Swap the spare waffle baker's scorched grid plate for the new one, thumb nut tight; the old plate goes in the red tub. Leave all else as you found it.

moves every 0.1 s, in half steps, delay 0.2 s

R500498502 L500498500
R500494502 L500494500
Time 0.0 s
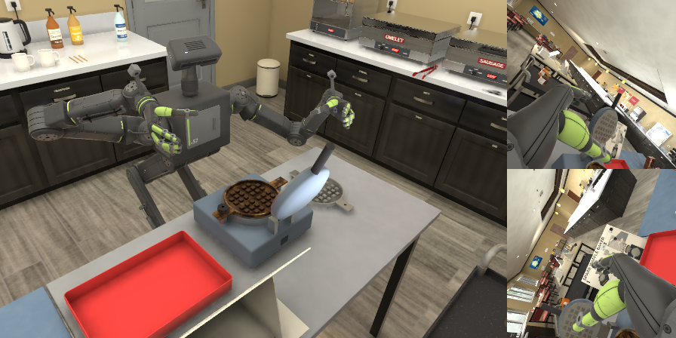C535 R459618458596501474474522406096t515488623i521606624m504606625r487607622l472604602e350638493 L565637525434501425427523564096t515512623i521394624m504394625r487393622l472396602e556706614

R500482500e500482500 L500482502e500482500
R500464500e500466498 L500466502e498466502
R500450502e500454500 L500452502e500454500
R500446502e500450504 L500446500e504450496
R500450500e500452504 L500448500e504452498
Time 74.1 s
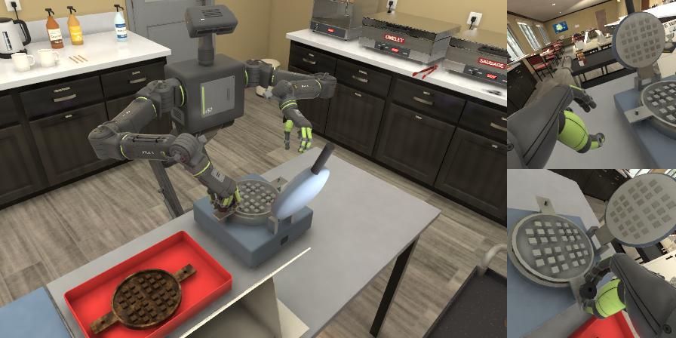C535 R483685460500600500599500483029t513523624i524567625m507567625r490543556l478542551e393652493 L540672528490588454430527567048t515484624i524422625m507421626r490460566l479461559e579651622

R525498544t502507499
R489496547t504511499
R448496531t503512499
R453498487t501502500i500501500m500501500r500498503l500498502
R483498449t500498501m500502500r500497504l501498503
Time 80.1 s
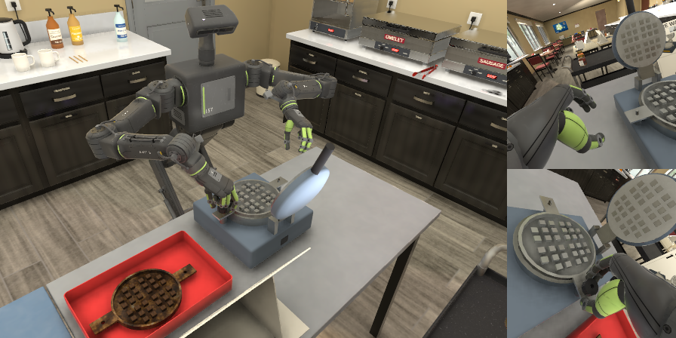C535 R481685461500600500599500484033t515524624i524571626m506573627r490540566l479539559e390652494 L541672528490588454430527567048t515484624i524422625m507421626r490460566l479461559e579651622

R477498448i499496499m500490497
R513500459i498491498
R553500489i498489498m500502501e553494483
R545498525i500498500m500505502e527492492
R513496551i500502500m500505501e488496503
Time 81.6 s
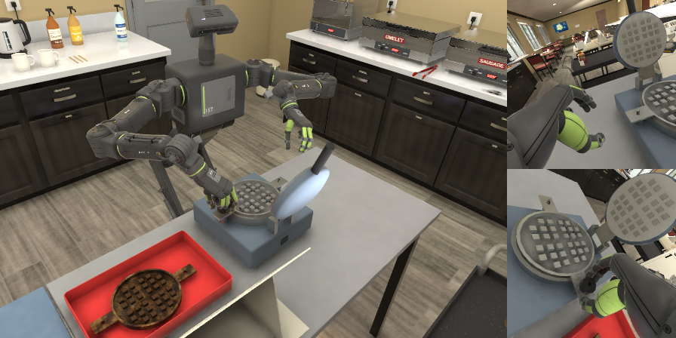C535 R479685457500600500599500484034t516525624i525576626m507571626r490540566l479539559e390652494 L541672528490588454430527566048t515484624i524422625m507421626r490460566l479461559e579651622

R542496527i500498500
R513496553
R508498561
R516498563e494496502
R489498553t509507500e473494508
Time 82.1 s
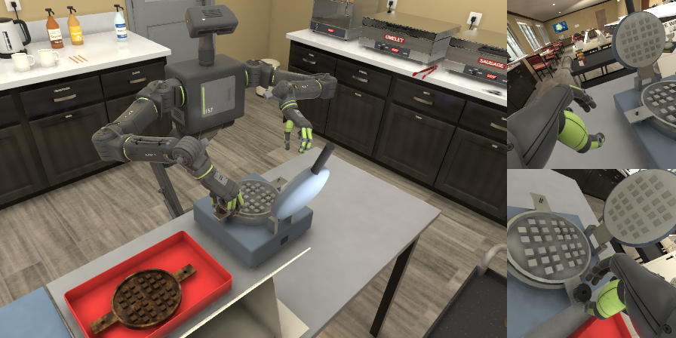C535 R484686459499600500599501483034t508520624i524569625m506569625r490540566l479539559e395652492 L540672527490588454430527567048t515484624i524422625m507421626r490460566l479461559e579651622

R452496531t505508500e445490519
R457498487t501502500e467498512
R483498447t499500500e510504497
R487498425e523504491
R481500427m498493498e514500495
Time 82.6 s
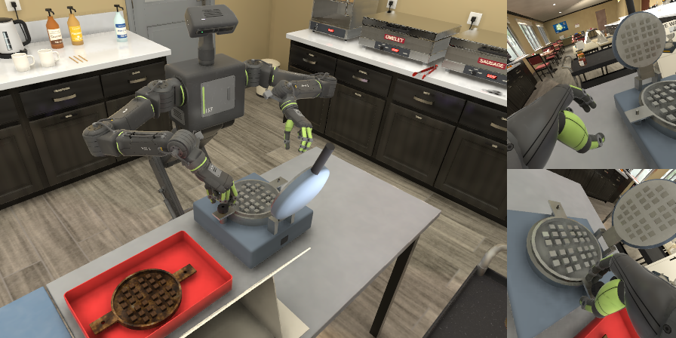C535 R480685465500600500599500484031t516525624i524569625m508574626r490540566l479539559e387651495 L540671528490588454430527566048t515484624i524422625m507421626r490460566l479461559e579651622

R513500453m499494498
R551498487i498491499m500499500
R542498527i499498499
R513496553
R508496561i500501500
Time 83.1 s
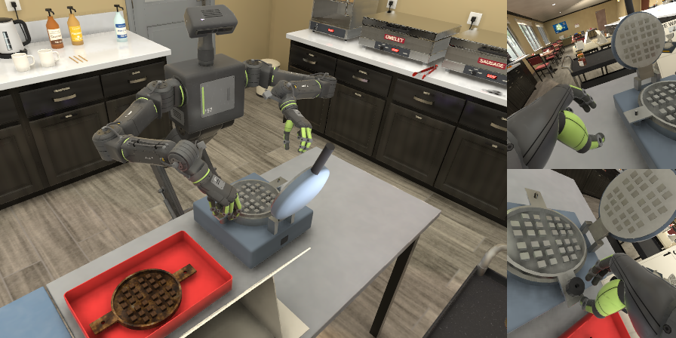C535 R485686454500600501599500484029t515525624i524569625m506569625r490540566l479539559e396652492 L540672527490588454430527567048t515484624i524422625m507421626r490460566l479461559e579651622

R516496565t509499501
R488496561t517502502
R455496547t522508501
R458498491t506505499
R485500447t498501499
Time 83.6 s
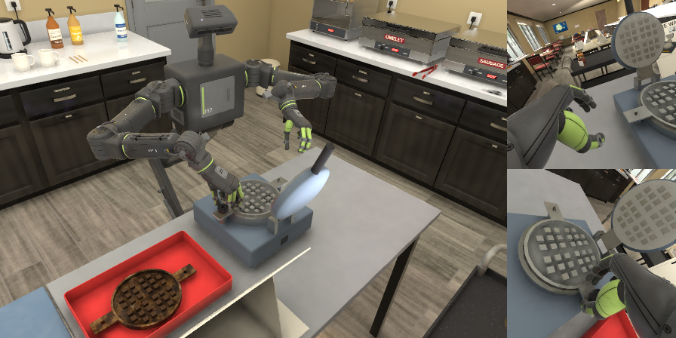C535 R481685468500600499599500484031t518523625i523569625m506569625r490540566l479539559e388652495 L540671528490588454430527566048t515484624i524422625m507421626r490460566l479461559e579651623

R489500423
R479500415t497499500
R512502443i499498500m497492498
R547500483i498491499m499498499e553496483
R534496528i500498500e516494495
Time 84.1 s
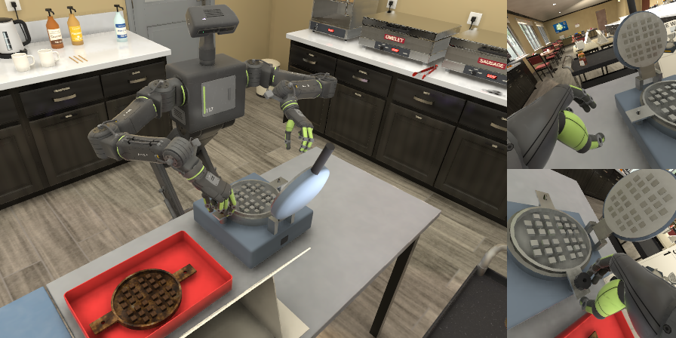C535 R479686454499600500599501484033t515524624i524573626m506570626r490540566l479539559e391652494 L541672528490588454430527566048t515484624i524422625m507421626r490460566l479461559e579651623

R495494554
R481496541
R493496520
hold
hold
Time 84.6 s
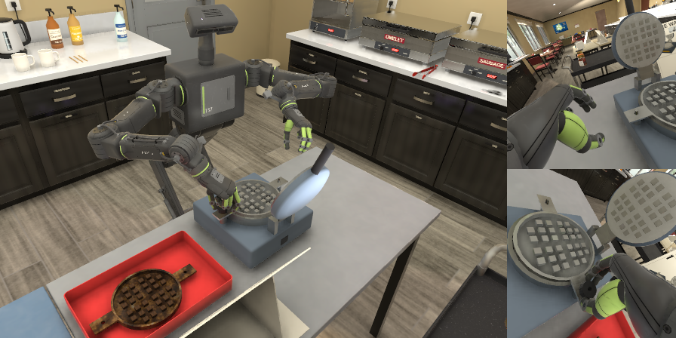C535 R482686460500600500599500484031t515523624i524569626m506569625r490540566l479539559e392652493 L540671528490588454430527567048t515484624i524422625m507421626r490460566l479461559e579651622

hold
hold
Rt500501500i500495500m501496500
Rt500499500
Ri500494500m500496500
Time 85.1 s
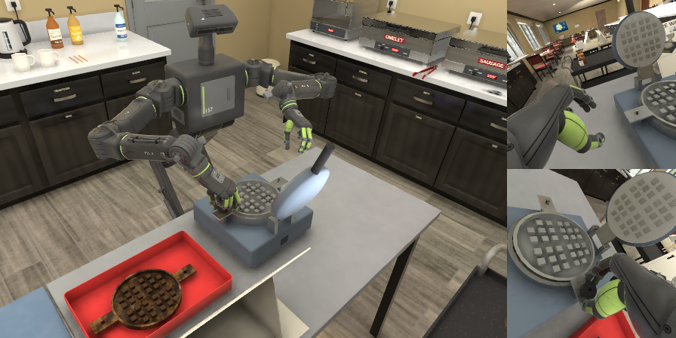C535 R482686460500600500599500484030t515524624i524568626m506568625r490540566l479539559e392652493 L540672528490588454430527567048t515484624i524422625m507421626r490460566l479461559e579651622

Rt501507499i499496499
Rt502521495i498490497m499492497r500500498l500500498
Rt503531489i498485494m499487494r500500497
R500498502500522500500t503530489r500500497l501500497
R500498502498558500500t504530489i498483494m500486494r500500497
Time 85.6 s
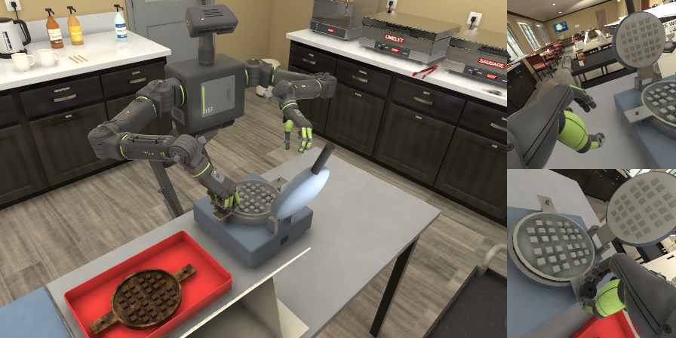C535 R482686460500600500599500484023t515526624i524564625m506564625r490540564l479539558e392652493 L540672528490588454430527567048t515484624i524422625m507421626r490460566l479461559e579651622

R500496502498572500500t505531489i497483494m500486494r500500497l501501498
R502496502498546498500t508534486i496481493m500483492r500500497l500500498
R500496500t511537484i496481493m499481491r500500497l500500498
R500496500500504500500t513537484l500500498
Rt514535486i496483494m498482492r500501497l500501498
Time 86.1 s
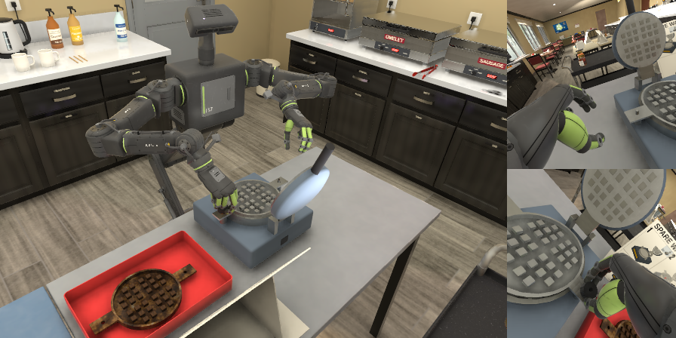C535 R483686460500600499585500447021t508527623i525562625m507565625r490540560l479540555e390651494 L540672528490588454430527567048t515484624i524422625m507421626r490460566l479461559e579651622

Rt514532487i496485494m498483493l500501498
Rt510522494i497490497m499489496r500500499l500500499
Rt502505499i500497499m500497499r500499501l500499501
R498494500t500499500i501501500m501501500
Rt500497500i500503500m501503500r500500501
R498486502t501495500i500508500m500506500r500500502l500500501
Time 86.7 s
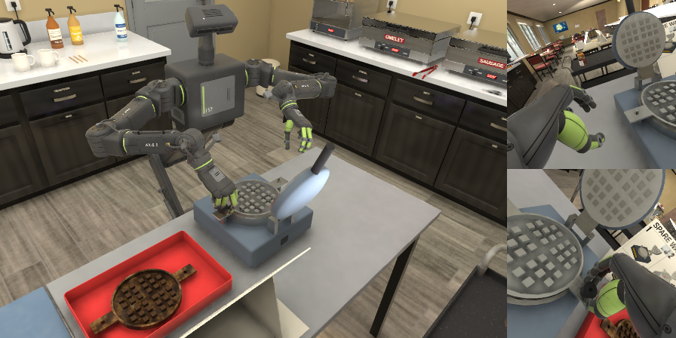C535 R483686460500600500584500446023t508526624i526562625m507565625r491540558l478540553e390651494 L540672528490588454430527567048t515484624i524422625m507421626r490460566l479461559e579651622

R500460504t504490500i499514500m500512500l501499502
R494442504500502496500t505493500i499511500m499508500r499501504l501499503
R474444502503508486500t504497501i498505500r499501504l501499503
R454454501504512474500t503500501r500500504l500500502
R442464502504516468500r500499503l500500502
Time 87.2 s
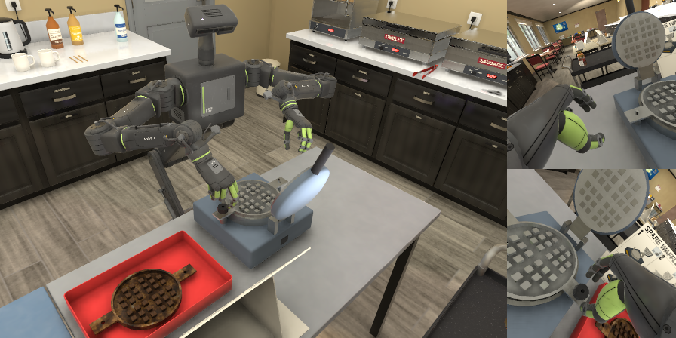C535 R481677460502600500583498445045t513517624i525577625m507577625r490540562l479539556e390649494 L540672527490588454430527567048t515484624i524422625m507421626r490460566l479461559e579651622

R440472502504518466500t501501500r500500502
R442474500504516466500r500500502l500500502
R442474500504516468500
R442474500506518468500l500501501
R450478503504516470500
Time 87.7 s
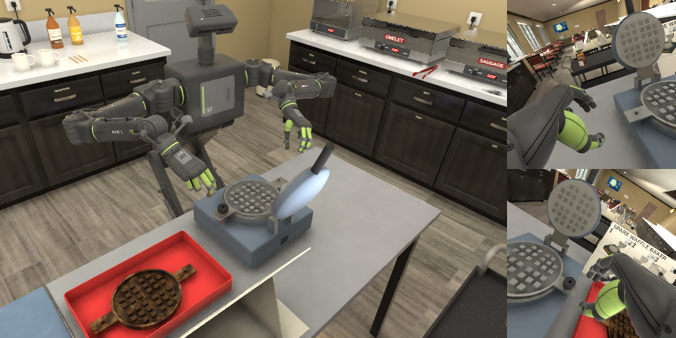C535 R467669460532595500570477433044t515517625i524576625m506577625r490540566l479538559e369647505 L540672527490588454430527567048t515484624i524422625m507421626r490460566l479461559e579651622

R472488502
R492496501500502496500
hold
hold
hold
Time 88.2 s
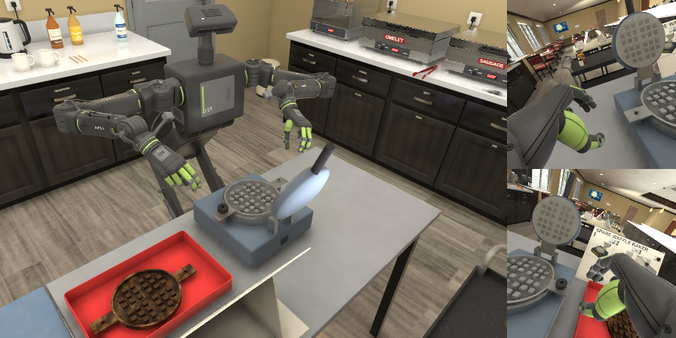C535 R459665459547588498559467426044t515518625i524576625m506577625r490540566l479539559e358644516 L540672528490588454430527567048t515484624i524422625m507421626r490460566l479461559e579651622

R500496504
R500496506
hold
hold
hold
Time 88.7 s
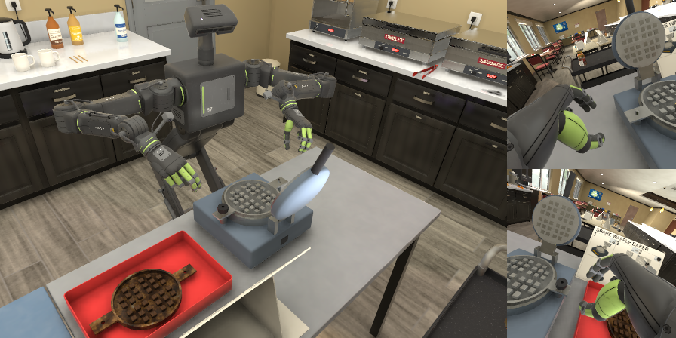C535 R459665460546589499559468426044t515518625i524576625m506577625r490540566l479539559e358644516 L540672527490588454430527567048t515484624i524422625m507421626r490460566l479461559e579651622

hold
hold
hold
hold
hold
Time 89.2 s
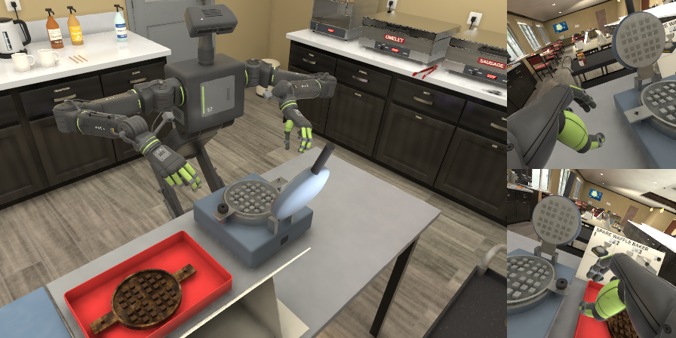C535 R459665460546589499559468426044t515518625i524576625m506577625r490540566l479539559e358644516 L540672527490588454430527567048t515484624i524422625m507421626r490460566l479461559e579651622

hold
hold
hold
hold
hold
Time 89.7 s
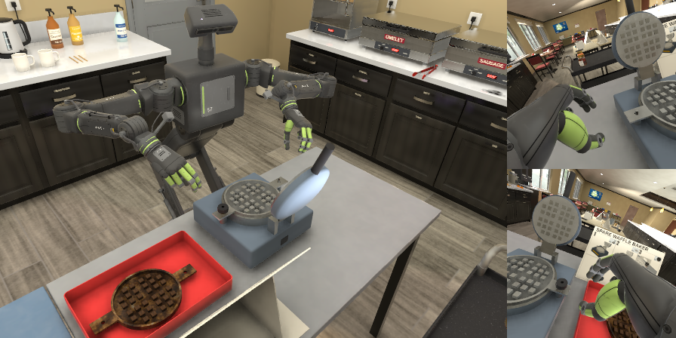C535 R459665460546589499559468426044t515518625i524576625m506577625r490540566l479539559e358644516 L540672527490588454430527567048t515484624i524422625m507421626r490460566l479461559e579651622

done
